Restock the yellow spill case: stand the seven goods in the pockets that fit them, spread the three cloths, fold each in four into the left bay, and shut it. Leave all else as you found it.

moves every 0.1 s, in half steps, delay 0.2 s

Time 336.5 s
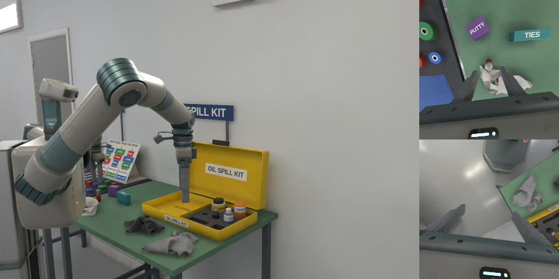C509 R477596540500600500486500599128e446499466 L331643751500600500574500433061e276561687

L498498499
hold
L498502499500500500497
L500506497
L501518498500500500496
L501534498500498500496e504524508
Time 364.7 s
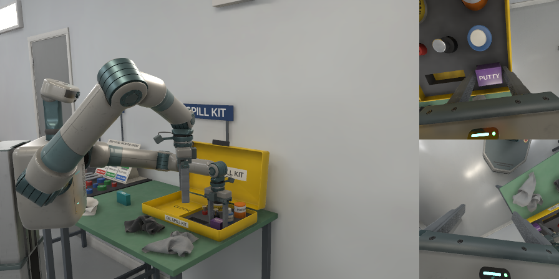C509 R477597540500600500486500599128e446499466 L508664630500600500575500434072e439596681

L497458500
L497442500
L498424499
L497412500
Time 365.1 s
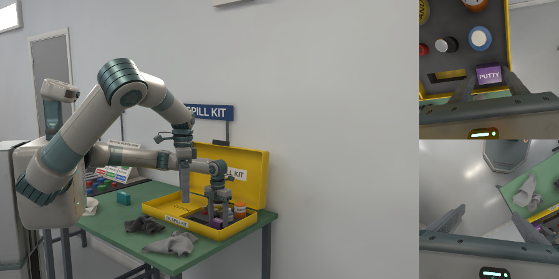C509 R477597540500600500486500599128e446499466 L508661630500600500575500434072e439595681

L490404503
L482402511500496500500e497452515
L460424528500488500500e482460531
L438450547500482500500
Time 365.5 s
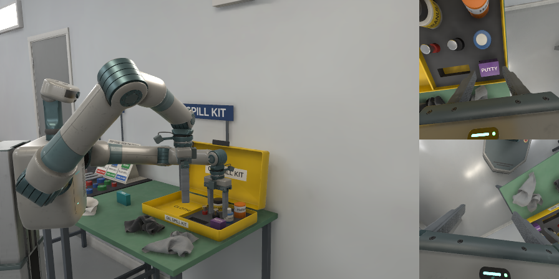C509 R477597539500600500486500599128e446499466 L508648630500600500575499434072e440589682

L417478563500476500500
L407492573500472500500
L400500578499470502500
L397504579500468503497
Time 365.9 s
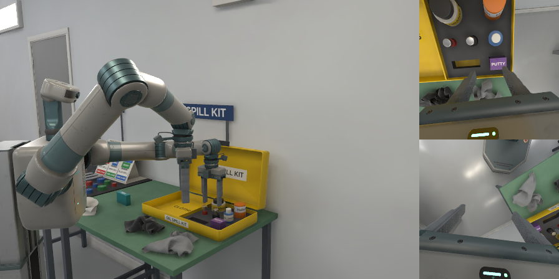C509 R477597539500600500486500599128e446499466 L500638637501600500580499440072e434584690

L397504579500468503500
L399504577500468503500
L396504577499470502500
L396504577499470502500
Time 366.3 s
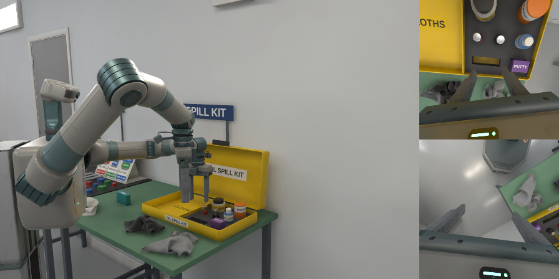C509 R477596540500600500486500599128e446499466 L484639650501600500589499455069e419585703

L397502579500470500500
L399504577502468501500e384480549
L399504577502468501500
L397504576500468503497
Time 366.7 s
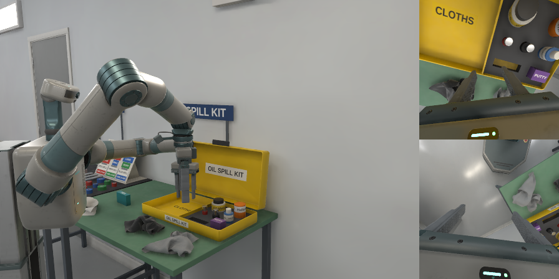C509 R477596540500600500486500599128e446499466 L468640663501600499596499471069e400584714

L397502576499470502500
L397502576499470502500
L397502579500470500500
L397504579500468500500
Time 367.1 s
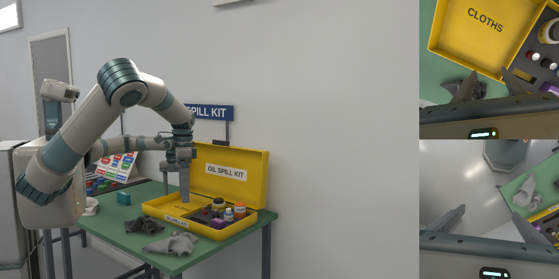C509 R477597540500600500486500599128e446499466 L451641676500600500599500489066e379580721

L399502577500468500500
L399502577500468500500
L399502577502470501500
L399504577502470501497
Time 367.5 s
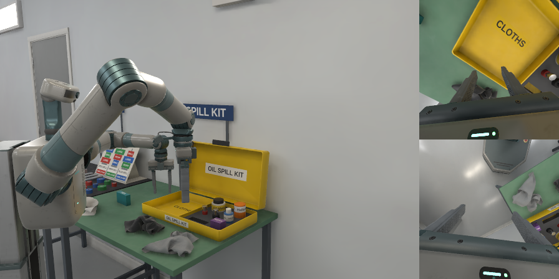C509 R477596540500600500486500599128e446499466 L435642690501600500600499507066e356574724

L397504576502470501500
L397502579500468500500e387456471
L397502579500468500500e395462467
L399502577500468500500e402466465
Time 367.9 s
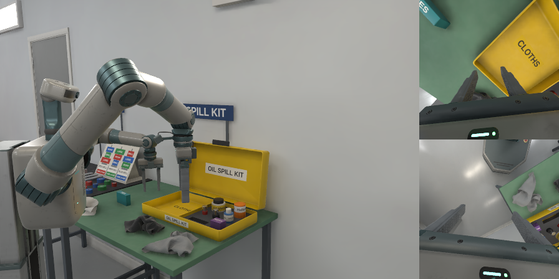C509 R477596540500600500486500599128e446499466 L419643703501600500597499524063e336566722

L399504577500470500500e413468463
L397504576500470500500e417468461
L397502579500470500500e422470460
L399502577500468500497e430474461
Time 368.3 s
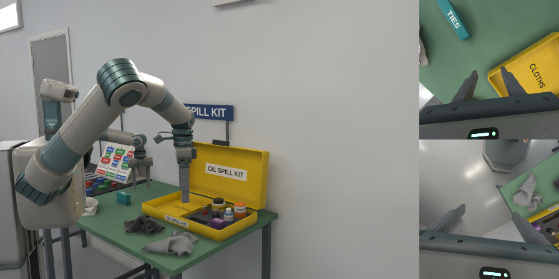C509 R477596540500600500486500599128e446499466 L402644716501600500591500541063e318560716

L399502577502468501500e440476463
L404502573502470501500e449484468
L414502563502474501500
L428502554502478501500
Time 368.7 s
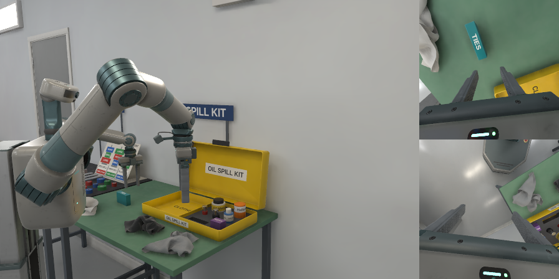C509 R477597540500600500486500599128e446499466 L386645729501600499582500557060e306555710

L447500538502484501500
L462500524500490500500
L479498512
hold
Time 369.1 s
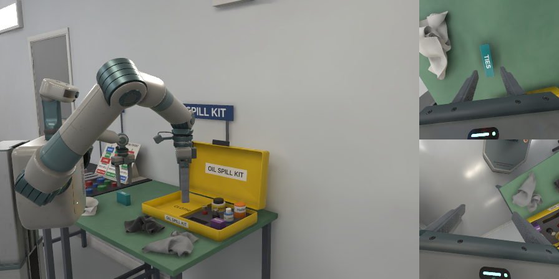C509 R477596540500600500486500599128e446499466 L374645739500600500574500567060e299553705

hold
hold
L498498499
hold
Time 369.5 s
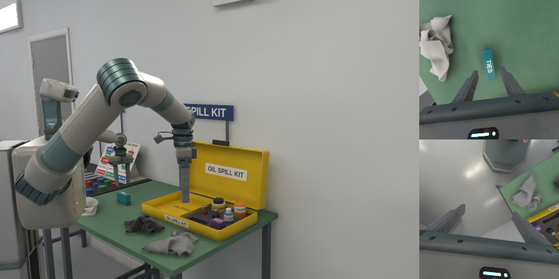C509 R477597540500600500486500599128e446499466 L371645741500600500573500569060e298553705

L498502499
L500508497
L500522497502498501495
L501540498
L501554498
L501562498500500500497e517520515
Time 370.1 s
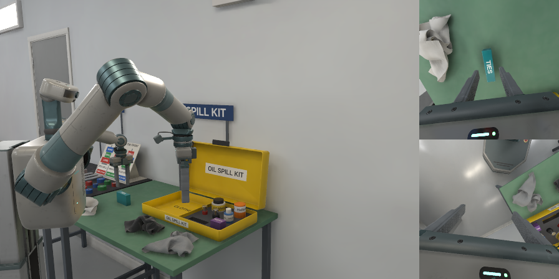C509 R477596540500600500486500599128e446499466 L371648741500600500572500569055e298553705

L500564497
L498562496
L498554496
L498540499
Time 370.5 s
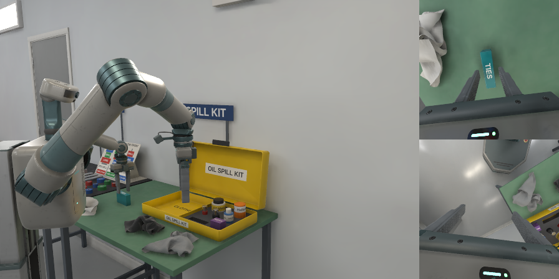C509 R477597540500600500486500599128e446499466 L372658741500600500572500569052e301556707

L498526499
hold
hold
hold
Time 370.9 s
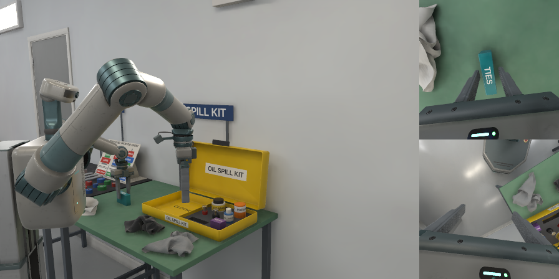C509 R477597540500600500486500599128e446499466 L372665741500600500572500569052e304557709

hold
L500498497501500498495
hold
L498498499500500500495
L498496499500500500500
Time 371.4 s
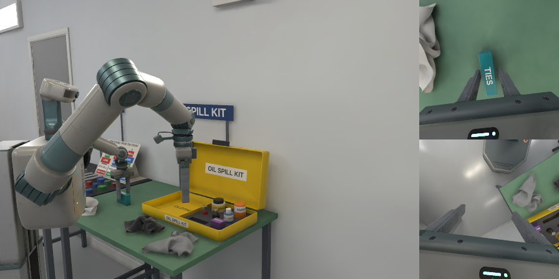C509 R477596540500600500486500599128e446499466 L372665741500600500572500569047e304557709

L498496499500500500495
hold
L497498498500500500495
hold
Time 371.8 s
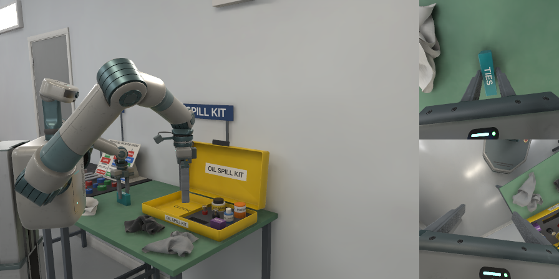C509 R477597540500600500486500599128e446499466 L372665741500600500572500569036e304557709

L497498498500500500495
hold
L500498497500500500495
hold
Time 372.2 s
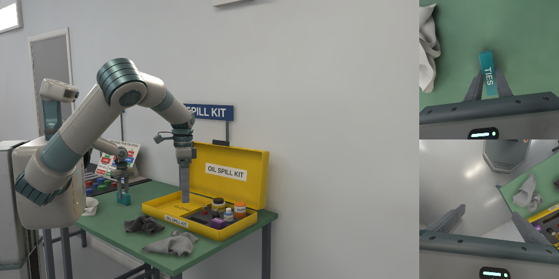C509 R477596540500600500486500599128e446499466 L371665741500600500572500569029e304557709

L500498497500500500495
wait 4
L500498497501500498504
hold
hold
L500498497500500500500
hold
hold
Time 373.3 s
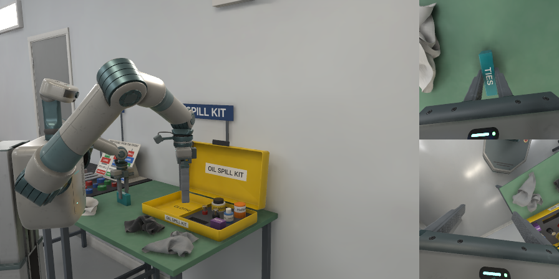C509 R477597540500600500486500599128e446499466 L372665741500600500572500569029e304557709

hold
L498490499
L498478499
L498456499
L500434497e484490488
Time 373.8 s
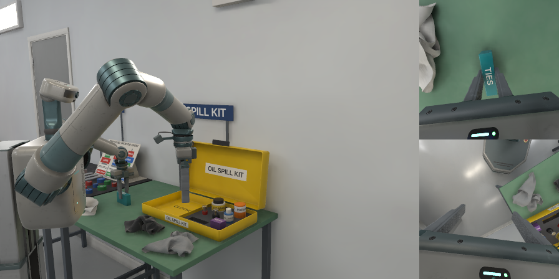C509 R477597540500600500486500599128e446499466 L372665741500600500572500569029e304557709

L498408496e476486482
L500392497e474484481
L503388492500504500500e482480484
L509396487500510500500e488484489
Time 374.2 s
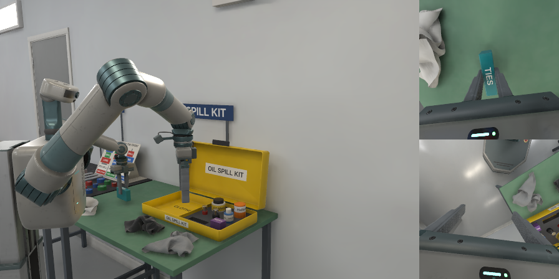C509 R477597540500600500486500599128e446499466 L372656741500600500572500569029e301555707

L521418478500518500500
L534440470500528500500
L546464462500536500500
L556482454499544502500
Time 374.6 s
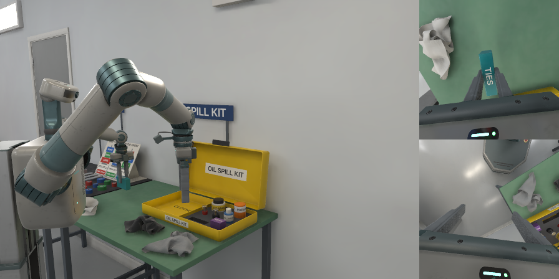C509 R477597540500600500486500599128e446499466 L373640740500600500575499566029e298552704

L560492449500546500500
L562496449500548500500
L561498448500548500500
L562498449500550500500
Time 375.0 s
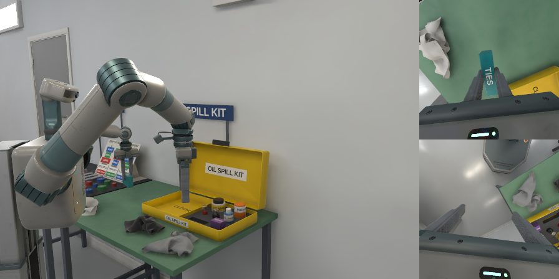C509 R477597540500600500486500599128e446499466 L382635733500600500588500547029e302553707

L561498448500550500500e546522529
L561498448498550499500e549524528
L564496447498548499500e553526529
L564496447498548499500e560526529
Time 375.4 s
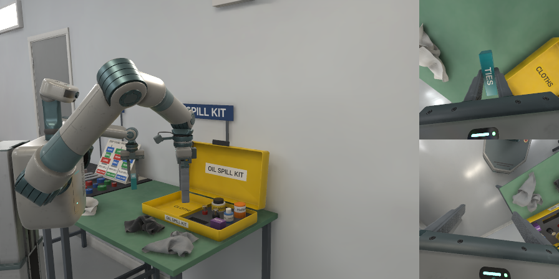C509 R477596540500600500486500599128e446499466 L392635725500600501598500521029e309555711

L562496449500548500500
L561498448500550500500
L561498448500550500500
L561498448500550500500
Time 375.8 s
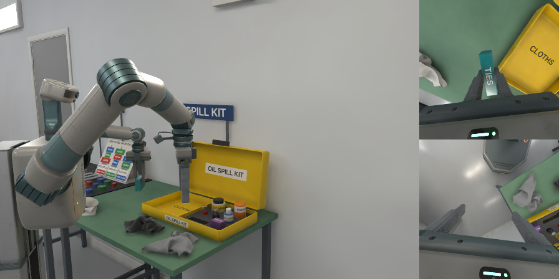C509 R477597540500600500486500599128e446499466 L403635717500600500600500493029e318559716

L562498446500548500500
L562498446501548498500
L564498447501548498500
L562496449500550500500
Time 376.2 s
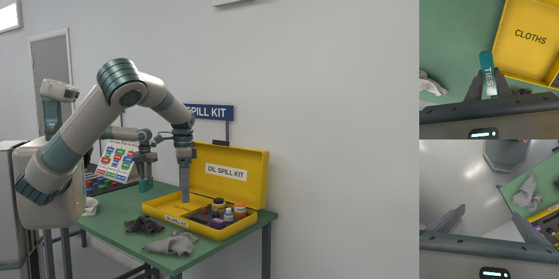C509 R477596540500600500486500599128e446499466 L413635708500600500594500465029e329563720

L562496449500550500500
L561496448500548500500
L561498448500548500500
L561498448500548500500
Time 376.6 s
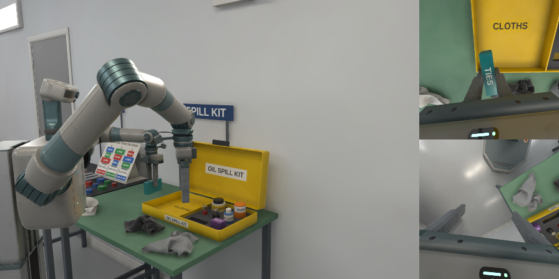C509 R477596540500600500486500599128e446499466 L423635700500600500580500441029e342568723

L562498449500550500500
L562496449501550498500
L564496447501548498500
L562496446501548498500e589522494
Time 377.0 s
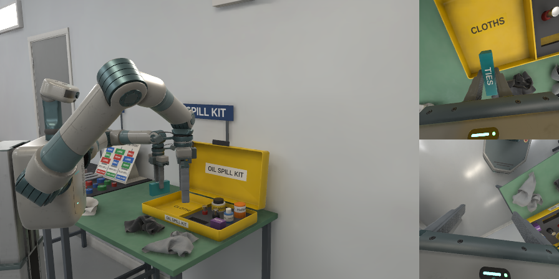C509 R477597540500600500486500599128e446499466 L434636692500600500561500421029e355574724

L562498446500548500500
L561498448500550500500
L562498449498550499500
L562496449498550499500
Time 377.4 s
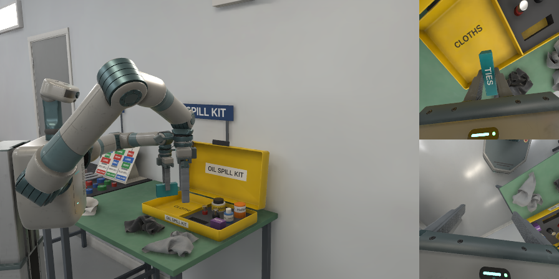C509 R477596540500600500486500599128e446499466 L444635684500600501537501407029e370578723

L562496449501548498500
L562496446501548498500
L562498446501548498500
L561498448500548500500
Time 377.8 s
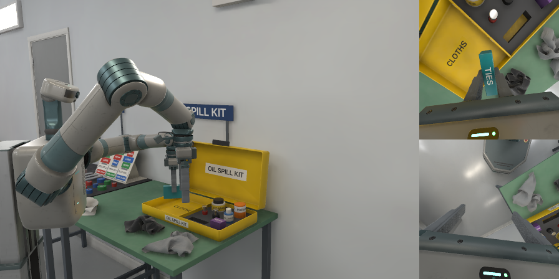C509 R477597540500600500486500599128e446499466 L455635676500600500509500400029e384581720

L561496448500550500500
L562496449500550500500
L562496449501548498500
L561498448501548498500
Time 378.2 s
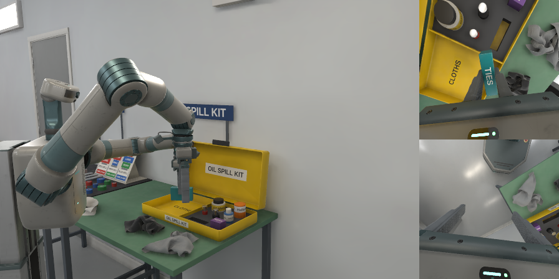C509 R477597540500600500486500599128e446499466 L465636667500600500481500402029e397584715

L561498448501548498500
L561498448501548498500
L554502453501542498500e563498462
L544510460500536500500e553502465
